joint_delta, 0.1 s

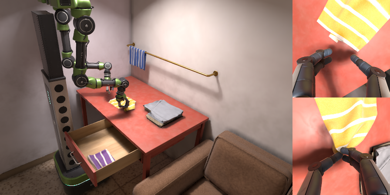R joints 7 -16 97 0 -99 -7, 364 -247 842, 38 3 -93, 93 -2 38, 0, tips 0 -5 142, 12 6 144, -12 9 145. L joints -27 -8 96 31 -94 67, 364 29 877, 20 2 -98, -73 -66 -16, 45, tips 0 32 146, 12 -31 146, -12 -31 147. Torso joints 792. Base. Camera -394 -1556 1747, 53 70 -47, 81 -58 4

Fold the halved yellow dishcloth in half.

R502514456493507499500t500515492i500488494m500486494 L500500500500500500501t500501500i500500500m500500500 B500500500
